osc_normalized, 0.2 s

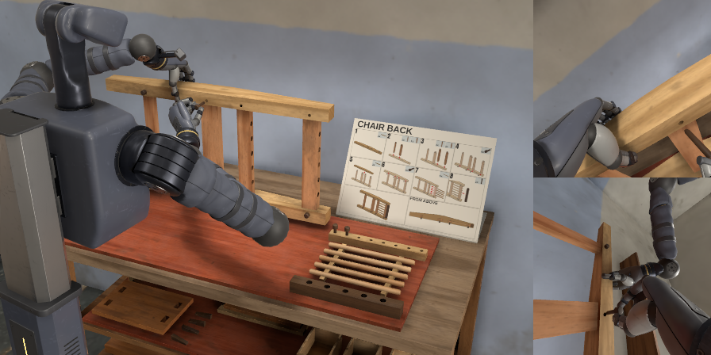R 547 93 361, 99 9 12, -14 85 50, 3, tips 16 34 124, 16 58 125, 6 45 62, -10 44 56, -22 42 51. L 620 200 370, 25 -3 -97, -96 -16 -24, 63, tips 15 -8 125, 21 -87 125, 4 -86 125, -13 -85 121, -28 -86 109. Base. Camera -824 -1064 1000, 75 50 -43, 55 -83 -1

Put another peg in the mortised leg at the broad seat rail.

[0.032, -0.004, 0.005, 0.000, 0.000, 0.000, 1.00, 0.000, 0.000, 0.000, 0.000, 0.000, 0.000, 0.000, 0.000, 0.000, 0.000, 0.000, 0.000, 0.000, 0.000, 0.000, 0.000, 0.000, 0.000, 0.000, 0.000, 0.000, -0.02, 0.000, 0.000, 0.000, 0.000, 0.000, 0.000, 0.000, 0.000, 0.000, 0.000, 0.000, 0.000, 0.000, 0.000, 0.000, 0.000, 0.000, 0.000]
